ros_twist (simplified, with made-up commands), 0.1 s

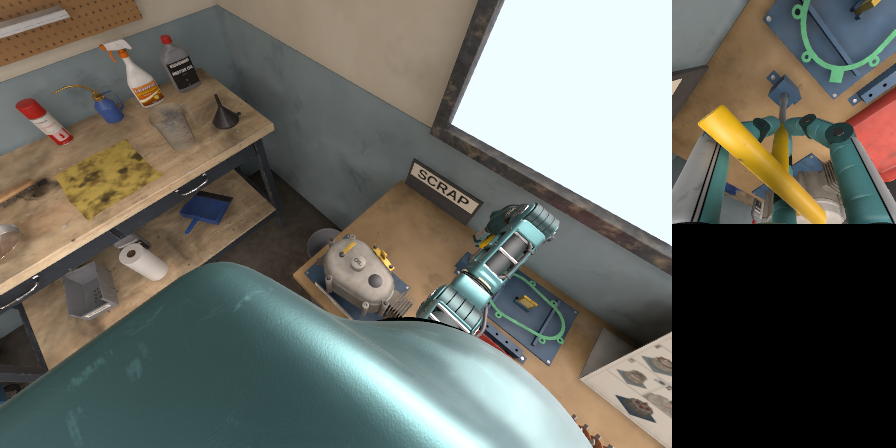R 634 3 163, 2 2 -100, -96 -27 -2, 7, tips 0 -14 149, 8 5 149, -10 6 149. Base. Camera 78 49 864, 36 37 -86, 72 -69 0

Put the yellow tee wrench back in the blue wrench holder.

twist: {linear: {x: 0.000, y: 0.001, z: -0.005}, angular: {x: 0.00, y: 0.00, z: 0.00}}
gripper: {position: 0.024}
thumb: {thumb_x: 0.000, thumb_y: 0.000, thumb_z: 0.000}
index: {index_x: 0.000, index_y: 0.000, index_z: 0.000}
middle: {middle_x: 0.000, middle_y: 0.000, middle_z: 0.000}
cmd_vel: {linear: {x: 0.000, y: 0.000}, angular: {z: 0.00}}
